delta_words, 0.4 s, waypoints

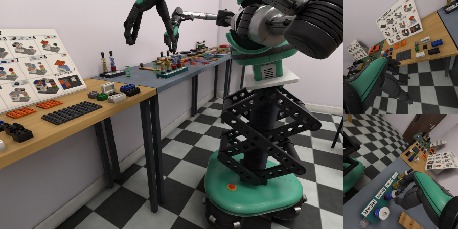R 10 107 1178, 0 100 1, -38 1 -93, 25, tips 15 27 124, 24 67 125, 6 67 126, -9 40 66, -21 39 59. L -55 21 562, 1 100 0, 99 -1 -11, 96, tips 15 12 123, 21 -106 124, 4 -106 125, -13 -107 122, -28 -104 102. Base. Camera 1042, -1 41 91, 100 3 0

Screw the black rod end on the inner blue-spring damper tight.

R up 1 tipnear 1 ccw 42 close 13t500505500i500492500m500491500r500500500l500500500 L right 0 B500500500
